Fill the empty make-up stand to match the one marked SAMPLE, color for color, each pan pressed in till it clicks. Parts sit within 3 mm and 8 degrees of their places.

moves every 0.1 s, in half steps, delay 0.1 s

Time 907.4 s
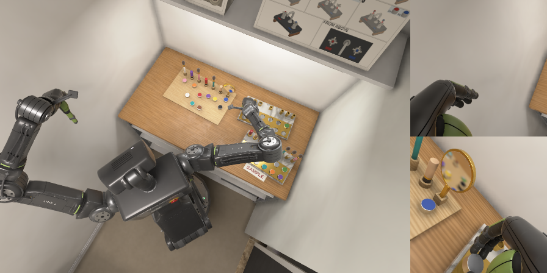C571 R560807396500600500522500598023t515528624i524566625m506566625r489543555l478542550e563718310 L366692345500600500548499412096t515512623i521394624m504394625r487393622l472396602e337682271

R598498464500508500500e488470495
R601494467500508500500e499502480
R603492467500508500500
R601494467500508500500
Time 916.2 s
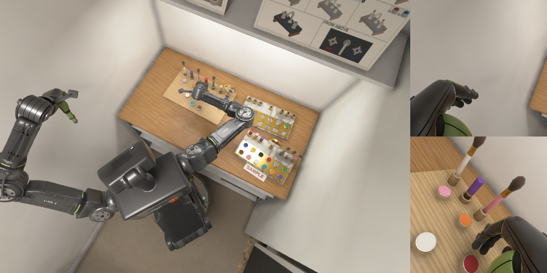C571 R488815429500600500512499599041t515519624i524575626m507575625r490540566l478539560e546750359 L366693345500600499548499412096t515512623i521394624m504394625r487393622l472396602e337683271

R501496496
hold
hold
hold
Re501490502
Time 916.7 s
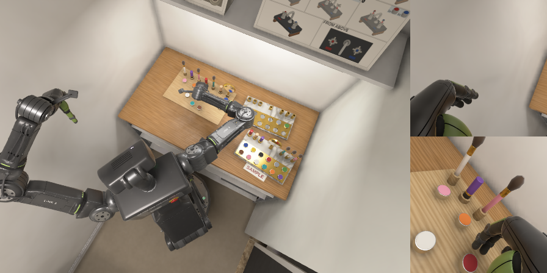C571 R488815429500600500513499599041t515519624i524575626m507575625r490540566l478539560e546750359 L366692345500600499548499412096t515512623i521394624m504394625r487393622l472396602e337683271

hold
Re499484504
hold
Re498480507
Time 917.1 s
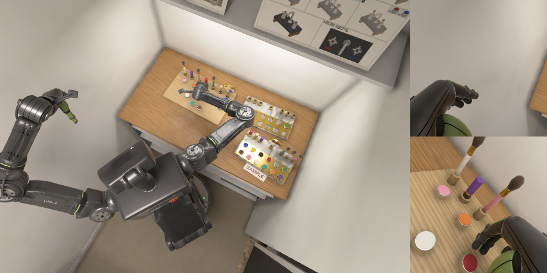C571 R489815428500600500512500599041t515519624i524575626m507575625r490540566l478539560e546748359 L366692345500600499548499412096t515512623i521394624m504394625r487393622l472396602e337683271

hold
R498494499e499484504
Re496484507
hold
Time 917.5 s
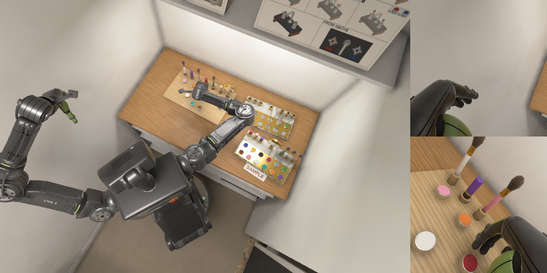C571 R488815428500600500513500599041t515519624i524575626m507575625r490540566l478539560e545744360 L366692345500600499548499412096t515512623i521394624m504394625r487393622l472396602e337683271

Re497488505
hold
hold
hold
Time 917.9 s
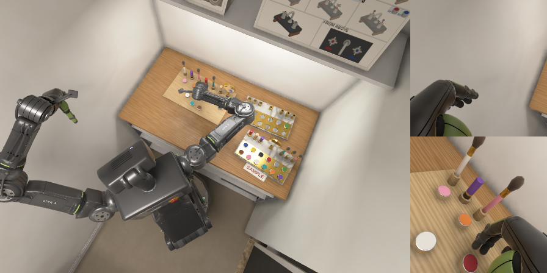C571 R488814429500600500513500599041t515519624i524575626m507575625r490540566l478539560e545742361 L366692345500600499548499412096t515512623i521394624m504394625r487393622l472396602e337682271

hold
R503508503
R502518508
R501520504
